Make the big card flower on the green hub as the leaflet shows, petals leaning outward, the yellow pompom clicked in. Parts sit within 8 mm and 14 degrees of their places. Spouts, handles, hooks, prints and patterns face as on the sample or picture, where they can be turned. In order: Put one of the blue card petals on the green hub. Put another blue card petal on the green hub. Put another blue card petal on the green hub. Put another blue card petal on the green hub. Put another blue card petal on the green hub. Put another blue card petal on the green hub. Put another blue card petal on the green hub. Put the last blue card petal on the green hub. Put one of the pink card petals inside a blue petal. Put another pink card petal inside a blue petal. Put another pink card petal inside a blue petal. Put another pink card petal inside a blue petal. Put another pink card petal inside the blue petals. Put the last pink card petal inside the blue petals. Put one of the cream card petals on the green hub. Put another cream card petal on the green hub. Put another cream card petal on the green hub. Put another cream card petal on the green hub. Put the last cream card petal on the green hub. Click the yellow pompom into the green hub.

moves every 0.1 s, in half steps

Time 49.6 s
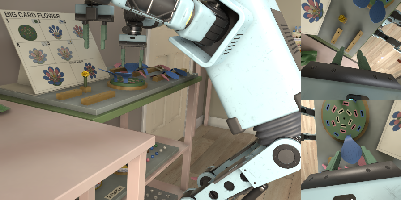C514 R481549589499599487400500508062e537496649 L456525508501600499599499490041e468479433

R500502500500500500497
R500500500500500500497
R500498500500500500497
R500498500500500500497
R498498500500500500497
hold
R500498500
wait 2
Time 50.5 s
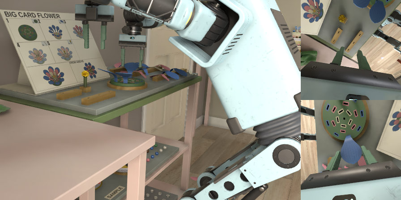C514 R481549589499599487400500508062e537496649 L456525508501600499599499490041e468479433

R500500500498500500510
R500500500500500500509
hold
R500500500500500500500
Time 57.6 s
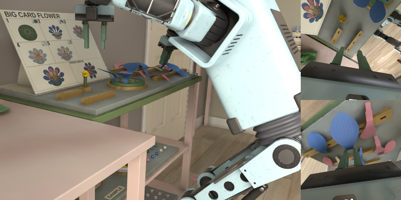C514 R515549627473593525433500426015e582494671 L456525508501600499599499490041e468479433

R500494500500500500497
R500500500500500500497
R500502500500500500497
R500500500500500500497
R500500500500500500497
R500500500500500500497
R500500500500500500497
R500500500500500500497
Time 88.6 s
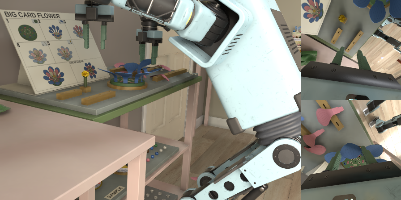C514 R498543580500600502565502424062e536488646 L456525508501600499599499490041e468479433

R500508498
R500506500
R500506500
R500508500
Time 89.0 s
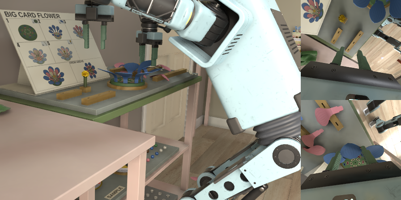C514 R498545580500600502565502424062e535489646 L456525508501600499599499490041e468479433

R500510500498500500500
R502510500
R502512502498500502500
R500514500
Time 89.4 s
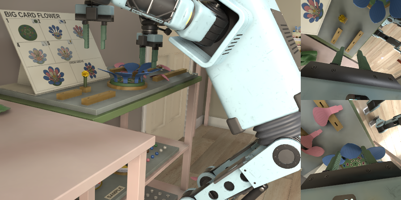C514 R498547580499600501565501424062e536491647 L456525508501600499599499490041e468479433

R500514500498500502497
R500512500
R500510500
R500508500
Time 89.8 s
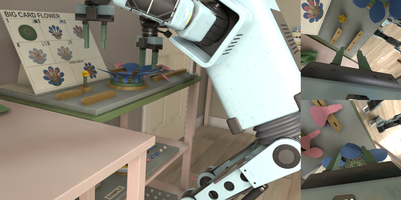C514 R498549580498600500565501424062e536492648 L456525508501600499599499490041e468479433

hold
hold
R498500498500500500497
R498498498500500500497
hold
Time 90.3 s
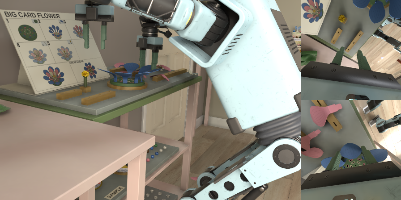C514 R498549580498600500565501424062e536493648 L456525508501600499599499490041e468479433

R500500500500500500500
hold
R500500500500500500497
R500500500500500500497
R500500500500500500497
R500500500500500500497
R500500500500500500497
R500500500500500500497
R500500500500500500506
hold
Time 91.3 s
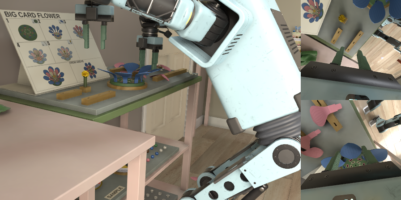C514 R498549580498600500565501424068e536493648 L456525508501600499599499490041e468479433

hold
hold
R500498500
R502488502
R506478505500502500500
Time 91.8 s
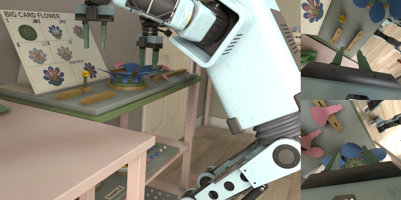C514 R498548580498600500565501424068e536492648 L456525508501600499599499490041e468479433

R507472507500508500500
R507472509500516498500
R507474515500524498500e511476507
R506474521502530498497
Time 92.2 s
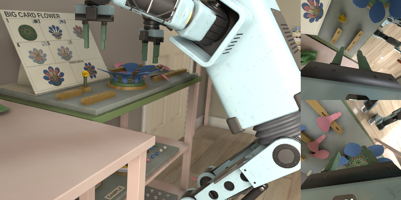C514 R500541583499600501553501415068e539488649 L456525508501600499599499490041e468479433

R506478525502534498500
R503484528502536496497
R501488534502538496497
R499494534502538498497
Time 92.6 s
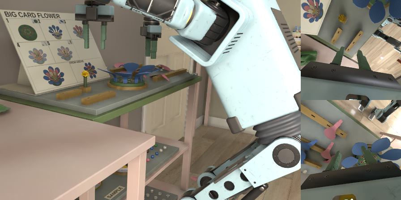C514 R500538590501600502528501404061e542485652 L456525508501600499599499490041e468479433

R499498534502538498497
R499500534504538498497e519490512
R498502536504536498497
R498504536502536498497
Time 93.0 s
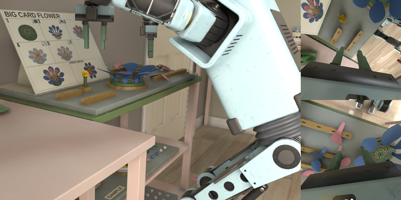C514 R500538597503600503499503400055e547484655 L456525508501600499599499490041e468479433

R496506536502538498497
R496510536504538498497
R496510536504536498497
R496510536504536498497
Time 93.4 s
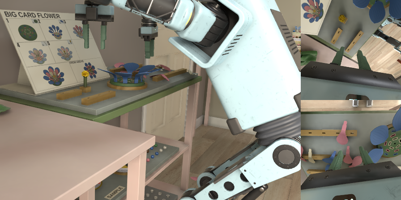C514 R499540605505600504471506404049e550486658 L456525508501600499599499490041e468479433

R496512538504538498497e515500510
R496514538504538498497e515500510
R494516540504538500497e513500507
R494518540504536500497e515504510
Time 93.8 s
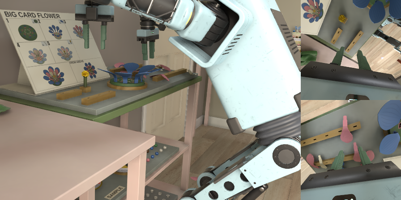C514 R498544614507600506445509417043e553486660 L456525508501600499599499490041e468479433

R496518540504536500497
R496520538506536499497
R496522536506532499497
R495520534504528500497
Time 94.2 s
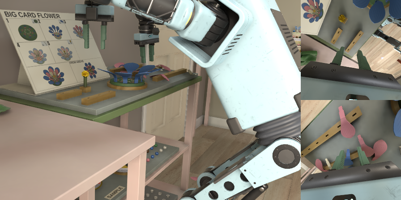C514 R498547621509599507427511432038e556488661 L456525508501600499599499490041e468479433

R497518530504526500497
R497516526504524500497
R498514520502520500497
R499514514502516500497
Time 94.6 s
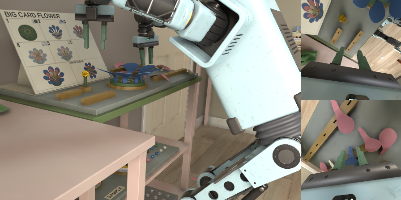C514 R497551627510599507416512448031e557490662 L456525508501600499599499490041e468479433

R499512512502512500497
R499508510502510500497
R500504504502506500497
R500500500500502500497
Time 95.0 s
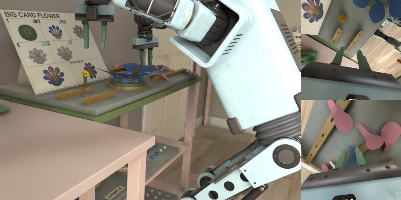C514 R497553629510599508412513454025e558491663 L456525508501600499599499490041e468479433

R500500500500500500497
R500500500500500500497
R500500500500500500497
R500500500500500500497
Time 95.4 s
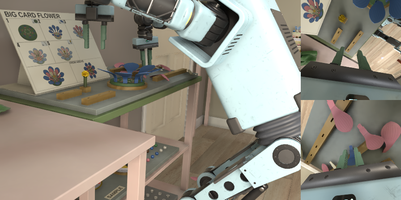C514 R497553629510599508412513454019e558491663 L456525508501600499599499490041e468479433

R500500500500500500497
hold
R500502500500500500503
R502514502
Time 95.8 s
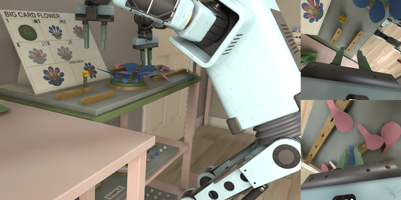C514 R497553629510599508412513454020e558491663 L456525508501600499599499490041e468479433

R506526503500498500500e498508500
R506532503e500504500
R504530502500500500500e498510500
R502524502
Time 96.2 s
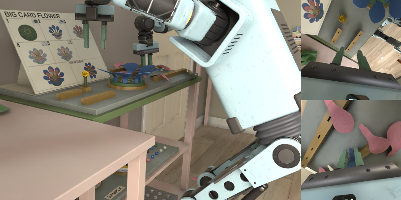C514 R498560629511599508413513453020e558493663 L456525508501600499599499490041e468479433

R504522500
R502514500
R502512500
hold
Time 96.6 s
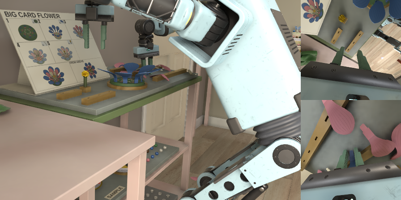C514 R498563630511599508413513453020e558495663 L456525508501600499599499490041e468479433

R500502500
R500500500500500500497
hold
R500500500500500500497
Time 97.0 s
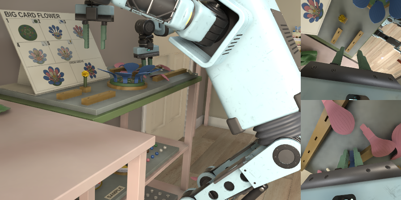C514 R498563630511599508413513453016e558495663 L456525508501600499599499490041e468479433

R500500500500500500497
R500500500500500500497
R500500500500500500497
R500500500500500500497
R498500500500500500497
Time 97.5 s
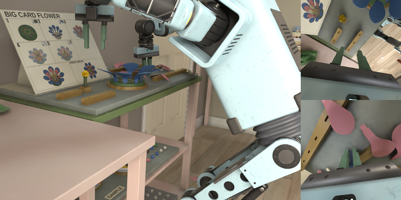C514 R498563630511599508413513453012e558495663 L456525508501600499599499490041e468479433

hold
R500500500
hold
R500494500
R500486500
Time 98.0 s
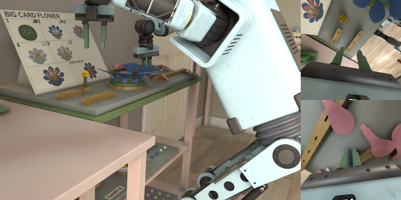C514 R498563630511599508413513453011e558495663 L456525508501600499599499490041e468479433

R500476500
R500472500
R500470500
R500472500
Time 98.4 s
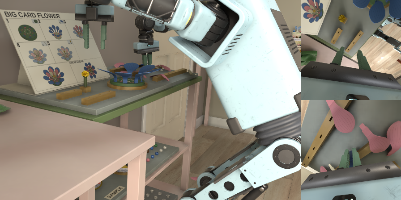C514 R498558630511599508413513453011e559492663 L456525508501600499599499490041e468479433

R500476500
R500480500
R500488500
hold
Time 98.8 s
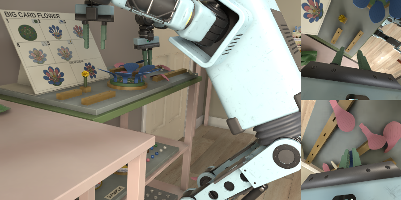C514 R498553630511599508413513453011e559491663 L456525508501600499599499490041e468479433

hold
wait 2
R500492496498494502500 L503496510502506496537
R501484490496486504500 L506492521505512492500
R501478486495480506500e508488501 L508486535505516490500
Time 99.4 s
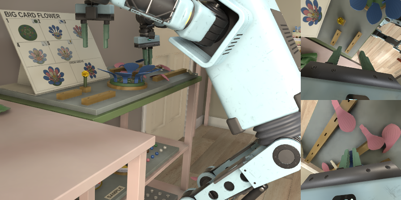C514 R498551629510599507414512450011e560490664 L457525510503600500599497487055e467479434

R502474482493476507500e514484503 L509480549507520487500
R502472480491472509500 L511474565510526485500
R502472476491468509500 L514468576512528483500
R503470474491466511500 L514462584514528483500e477480568
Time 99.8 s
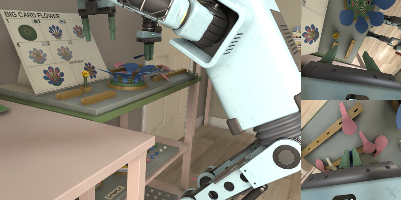C514 R499545624502600503427503431011e563488664 L459519524515599506594487467078e462476445

R503474474491466511500 L514464584514528481500e479482570
R503476474493466513500 L516464584516530484500e481490568
R501478474493466513500 L516466582518530484500e483496571
R503478474495466514500 L516466580518528484500e487498567
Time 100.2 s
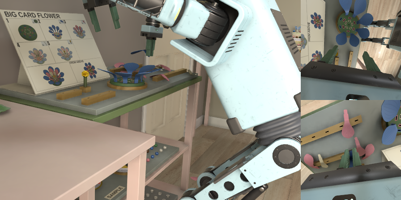C514 R499540618493600496448493415011e566487666 L463511542531595511582480446078e458473461

R502480476497466514500 L516466580520526484500
R502482476497466514500 L518468580520526484500
R502482476496468516500 L518470580522526486500
R502482476496468516500 L520472578524526486500
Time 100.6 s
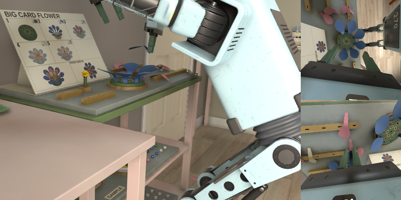C514 R500535613483598491473486405011e569488667 L466504560545588517566481427078e456474477

R502482476498466516500 L522476577524526486500
R502482476498466516500 L525480575524524486500e503508565
R502482476498468516500 L527486571523522488500e504514563
R503482474500468518500 L528494561523520488500e503518549
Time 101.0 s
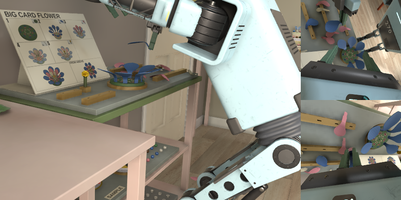C514 R500532608476596485496484401011e571488667 L471500574556580522551487415078e456477491

R503484474502468518500 L527504549521518490500e500526538
R503482474502468518500 L529512535519514492500e498526522
R502482476502470518500 L530520525515510493500
R502484476502472516500 L528528517508506497500
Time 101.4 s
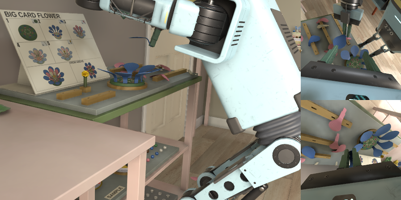C514 R501528602466592479525487404011e573488668 L478502585565572526539498408078e456482497

R502482478502476516500 L527528513
R502486482503478514500 L523526508
R502488484503480512500e506494501 L519520508
R501488486503484512500 L510510505
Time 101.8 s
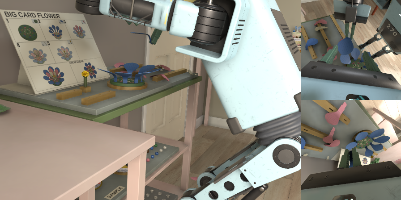C514 R501524598461588475542493410011e574488668 L484507587565571526538499407078e456485498

R501490488503488510500
R501494492501490506500
R501494494502492504500
hold
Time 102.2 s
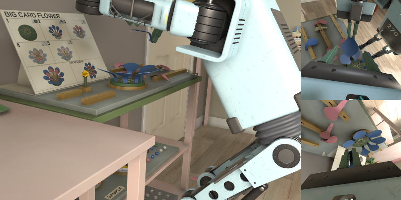C514 R501522596458586473550497413011e574488668 L484507587565571526538499407078e456485498

R500500500500498502500
R500500500
R500500500
hold
hold
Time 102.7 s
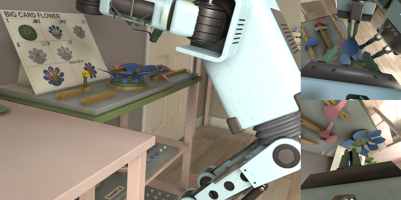C514 R501522596457586473551498414011e575488668 L484507587565571526538499407078e456485498

L510508503502500500500
L517518508
L517520508502500500500
L517518508
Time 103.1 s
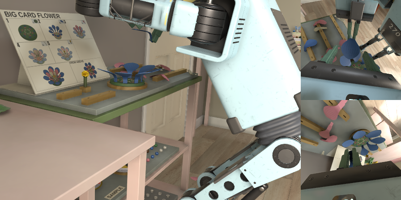C514 R501522596457586473551498414011e575488668 L487510588565571527538501407078e455487498

L514514505
L512512505
L510510505
L508508503
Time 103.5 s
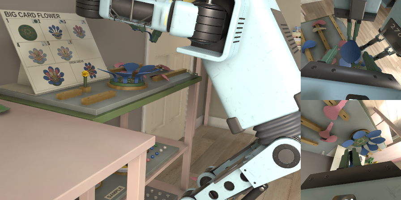C514 R501522596457586473551498414011e575488668 L489513589565571527538501407078e455488499

hold
hold
L500500500500500500497
L500500500500500500497
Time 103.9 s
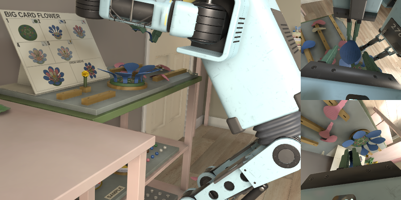C514 R501522596457586473551498414011e575488668 L490513589565571527538501407075e455489499

L500500500500500500497
hold
L500500500500500500497
hold
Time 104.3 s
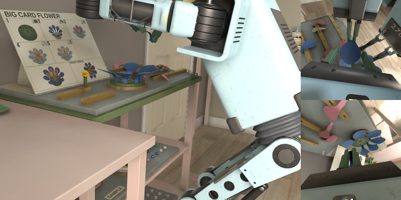C514 R501522596457586473551498414011e575488668 L490513589565571527538501407069e455489499

L500500500500500500497
hold
L500500500500500500497
hold
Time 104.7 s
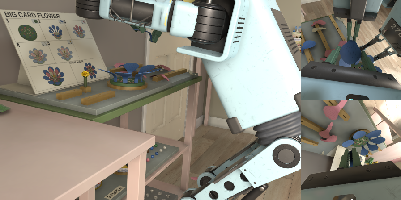C514 R501522596457586473551498414011e575488668 L490513590565571527538501407063e455489499

L500500500500500500497
hold
R500500500500500500513 L500500500500500500497
L500500500500500500497
L500500500500500500497
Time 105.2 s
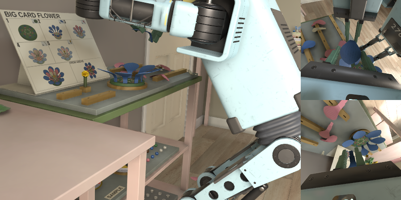C514 R501522596457586473551498414024e575488668 L490513590565571527538501407062e455489499

hold
hold
R502494502
R506488505
R509482507
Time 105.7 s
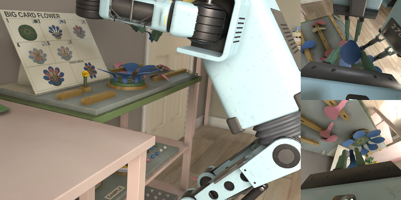C514 R502521596457586473551498414024e575488669 L490513590565571527538501407062e455489499

R513476507
R513474507
R511478507
R507482507
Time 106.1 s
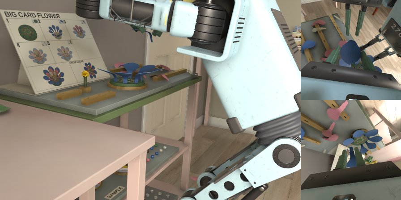C514 R505516598457586473551498414024e579486669 L490513590565571527538501407062e455489499

R506486505
hold
hold
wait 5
R500500498
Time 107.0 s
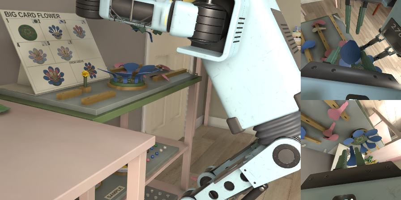C514 R505514598457586473551498414024e579486669 L490513590565571527538501407062e455489499

hold
hold
hold
R506490505 L485508490500506504500
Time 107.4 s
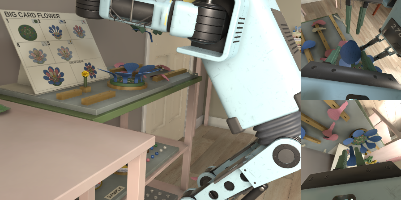C514 R506514598457586473551498414024e579485669 L490514589565571527537501407062e455489499

R511480507 L470518479499510508500
R513474509500504498500 L455524467499514510500
R513472509501508494500 L444526458499518512500
R511480511499514488500 L433532451498522516500
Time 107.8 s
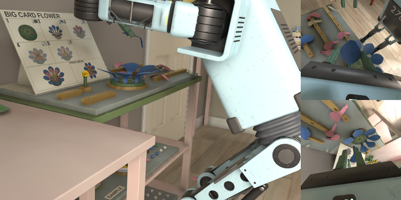C514 R509509600459587474547496412024e581483669 L479519582562576519526503403062e454490496

R507488511498522484500e497478494 L425536446498526516500e499502488
R505494511496526481500 L425538446496528516500e499498490
R505494513498528480500e489480493 L431540449496526516500
R505498515498530478500 L442544458497524514500
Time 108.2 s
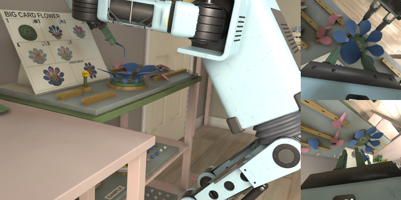C514 R510507603467592480527489404024e580478668 L463528570555583506505503400062e454491494

R504500517500530478516 L451552465495522510500
R502496516502530482500 L464544476497520510500e502502504
R503500514502530482500 L478550482495516508500e502510502
R503500514502530482500 L489544491498510504500e500514504
